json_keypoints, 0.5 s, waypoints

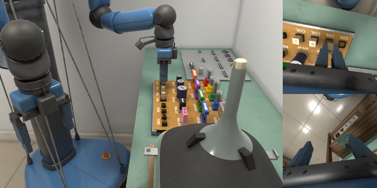R 357 -301 862, 0 0 -100, 14 99 0, 94. L 399 180 816, 1 1 -100, -49 87 0, 15. Base. Camera 782 -547 1221, -48 72 -51, 84 55 -2
{"right": {"points": [357.2, -302.0, 981.6, 348.9, -357.9, 861.3, 365.4, -245.1, 861.8]}, "left": {"points": [398.1, 178.7, 935.6, 390.3, 194.8, 815.7, 407.4, 164.7, 815.6]}, "base": [0.0, 0.0, 0.000]}

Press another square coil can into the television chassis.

{"right": {"points": [357.0, -301.8, 982.5, 348.8, -357.7, 862.3, 365.3, -244.9, 862.7]}, "left": {"points": [397.4, 176.3, 927.6, 393.3, 185.6, 807.6, 403.2, 168.3, 807.6]}, "base": [-0.4, -0.5, 0.000]}
